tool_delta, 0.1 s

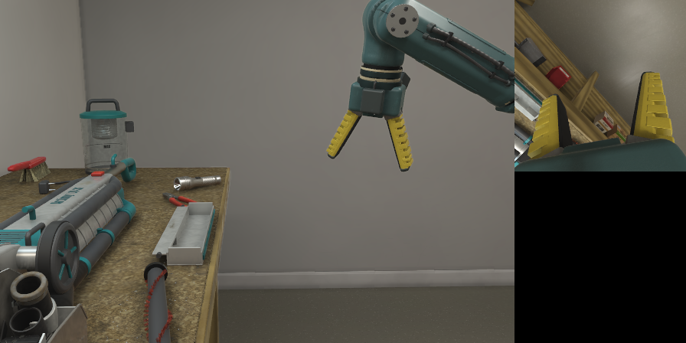R 188 140 770, -5 99 16, 91 11 -41, 92. Base. Camera 331, 0 20 98, 100 0 0

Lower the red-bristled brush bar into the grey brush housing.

R473467485505496491500
